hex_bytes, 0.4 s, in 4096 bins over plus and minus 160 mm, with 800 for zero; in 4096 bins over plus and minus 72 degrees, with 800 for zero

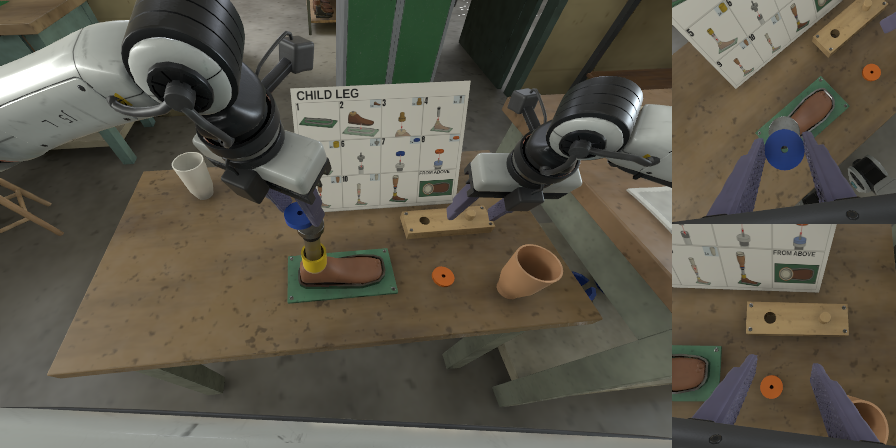R 256 401 333, 1 95 33, 100 0 -3, 66. L -53 317 270, 15 94 29, 89 0 -46, 47. Base. Head 2 53. Camera 579, 0 79 61, 100 0 0

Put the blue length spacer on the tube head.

8008008008008008007B38AD8088E7800800800B6E800800800800800
